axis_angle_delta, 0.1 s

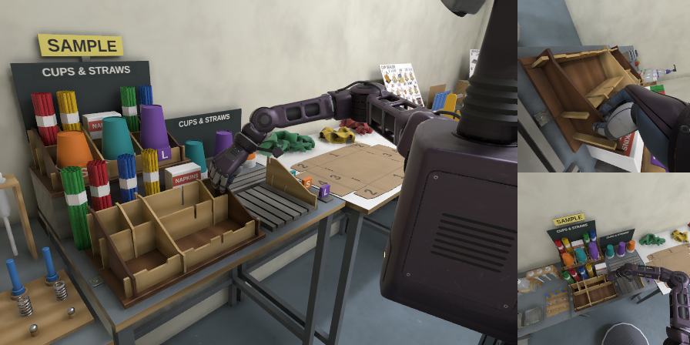R 543 -202 78, 38 -12 -92, 12 99 -8, 5, tips 13 28 105, 18 46 106, 3 44 104, -10 40 102, -23 41 92. Base. Camera 116 448 452, 41 -82 -39, -88 -47 5

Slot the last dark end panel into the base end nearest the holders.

position: 0.0 -0.1 1.9; gripper: 2.7; thumb: 0.0 -1.1 0.0; index: 0.0 1.4 0.0; middle: 0.0 1.3 0.1; ring: -0.1 1.5 0.0; little: -0.1 1.5 0.1
base: 0.0 0.0 0.0
